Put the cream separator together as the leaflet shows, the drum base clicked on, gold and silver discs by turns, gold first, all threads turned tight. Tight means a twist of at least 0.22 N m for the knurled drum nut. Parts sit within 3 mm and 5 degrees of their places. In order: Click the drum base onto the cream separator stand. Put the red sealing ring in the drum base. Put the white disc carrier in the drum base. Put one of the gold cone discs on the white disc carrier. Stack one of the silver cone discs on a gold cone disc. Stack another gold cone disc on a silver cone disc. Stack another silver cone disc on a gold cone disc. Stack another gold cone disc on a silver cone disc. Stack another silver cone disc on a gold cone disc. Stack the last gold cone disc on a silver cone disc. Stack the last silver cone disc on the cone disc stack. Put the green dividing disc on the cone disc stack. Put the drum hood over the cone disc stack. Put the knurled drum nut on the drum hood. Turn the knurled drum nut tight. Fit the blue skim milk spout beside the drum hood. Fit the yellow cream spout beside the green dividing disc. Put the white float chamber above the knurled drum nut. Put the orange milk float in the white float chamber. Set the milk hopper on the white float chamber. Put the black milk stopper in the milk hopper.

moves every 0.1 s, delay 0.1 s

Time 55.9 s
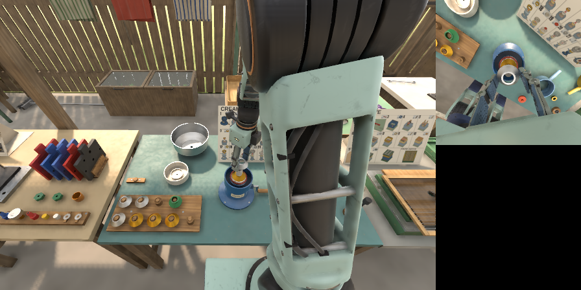C546 R520634358500600501565500576056e513507290

R501523500
R500522500
R500522500
R500519500
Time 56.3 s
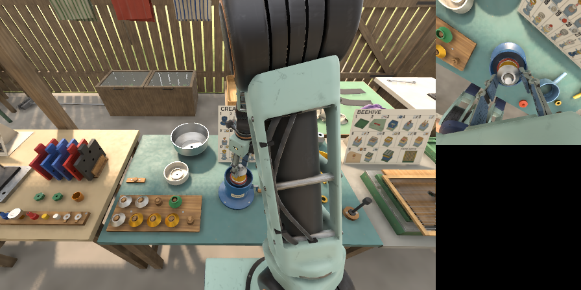C546 R520645358500600500565500576056e511511297

R500517500
R500513500
R500510500
R500506500
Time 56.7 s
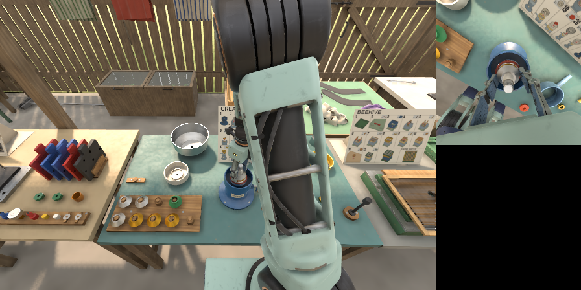C546 R521652358500600501565500576056e509514302

R500504500
hold
hold
R500500500
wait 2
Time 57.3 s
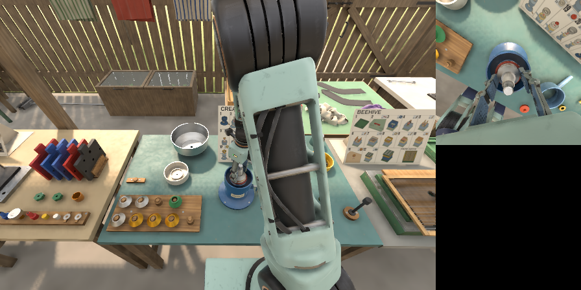C546 R521653358500600501565499576056e509515303

hold
R500500500500500500514
R500501500
hold
hold
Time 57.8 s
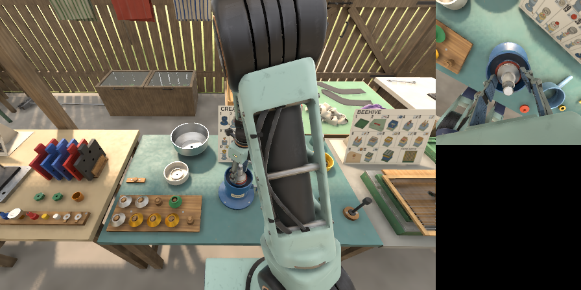C546 R521653358500600501565499576068e509515303

hold
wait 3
R500496500
R499487500
R498476499
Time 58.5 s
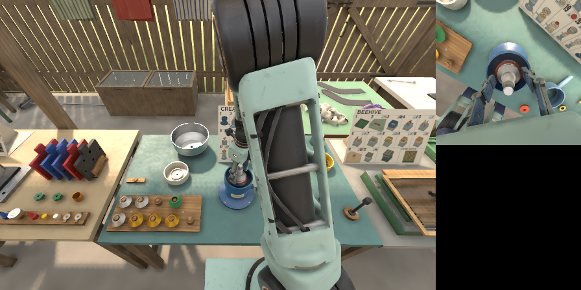C546 R521652358500600501565499576070e509514303

R495464498
R491456496
R484453492
R474464487
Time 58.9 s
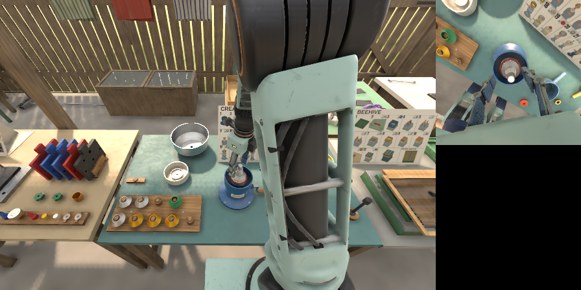C546 R518638357500600501565499576070e513508292

R463491481
R456518478
R455532478499501500500
R455534478500501500500e471509505
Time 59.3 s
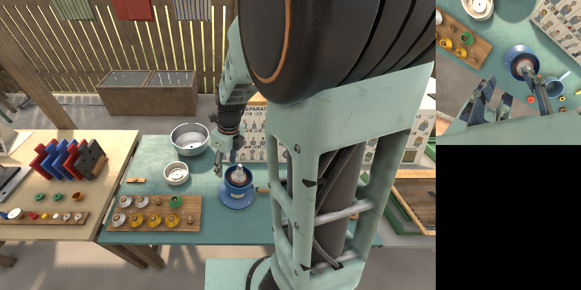C546 R504632350500600501565499576070e513505283

R456534477
R456534477500501501500
R457534478
R457534478
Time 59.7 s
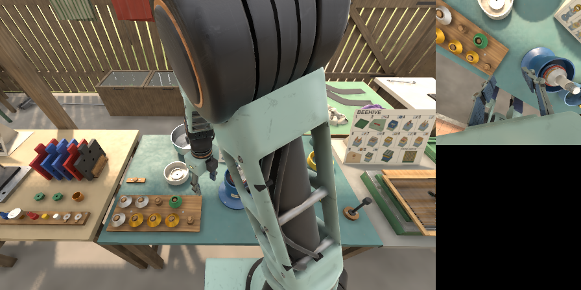C546 R484647341500600501566499575070e500510286

R457534479
R457534479500501501500
R459532480
R462529481
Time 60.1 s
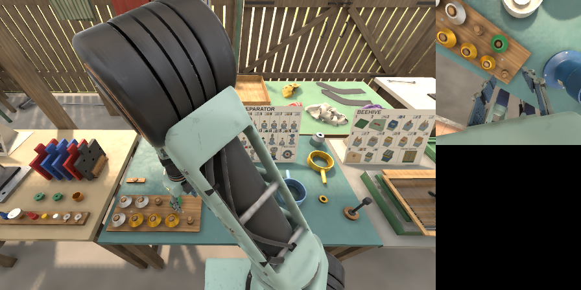C546 R466662331500600501567499575070e485518288

R470523485
R479516490e483513496
R488509494e490508497
R494504497
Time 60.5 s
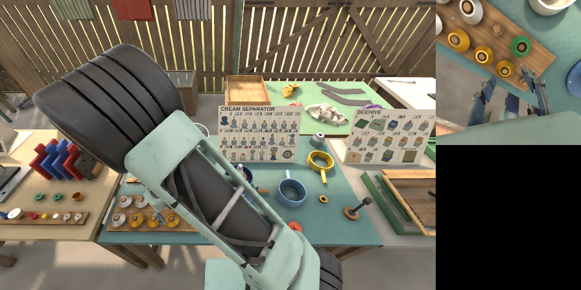C546 R452673325500600501567499574070e474526287

hold
R499501500
hold
R500500500
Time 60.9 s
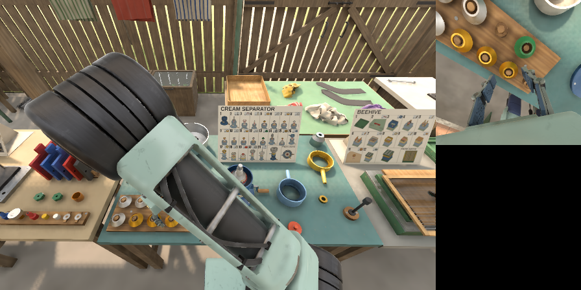C546 R450674324499600501567500574070e473527287

hold
hold
R500510500
R500520500500501500500
R500521500
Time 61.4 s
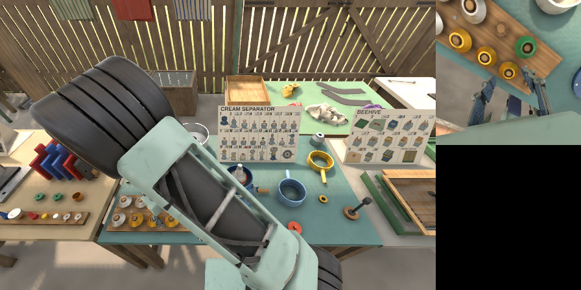C546 R450677324499600501567500574070e472528288

R500516500500500500500
R501511500
R500507500
R500503500
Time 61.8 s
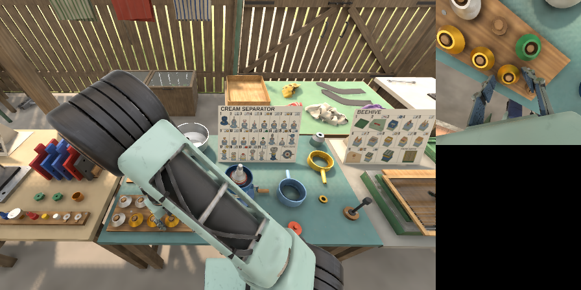C546 R451683324500600501567500574070e469533292

hold
hold
R500500500500500500481
hold
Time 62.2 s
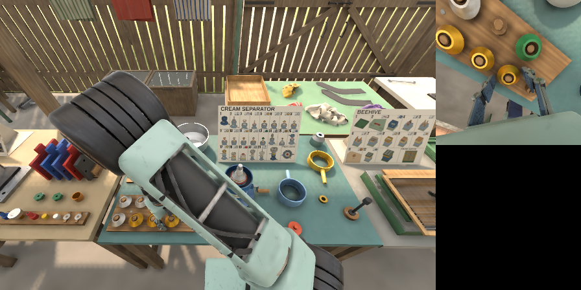C546 R450684324499600501567500574070e469534292

hold
hold
hold
hold
R500495500500500500495
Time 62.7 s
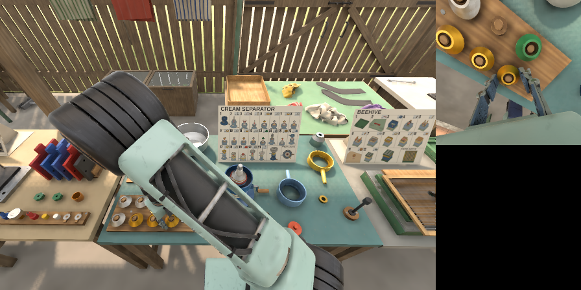C546 R450684324500600501567500574056e469534292

R500485500
R503473501
R508462504
R518459509
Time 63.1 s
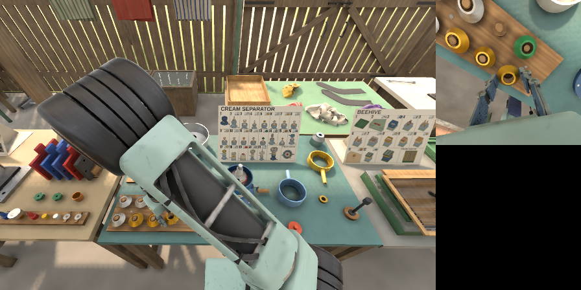C546 R451675325499600501567500574056e472529289

R530459515
R540462521
R545467523e532479498
R546470523
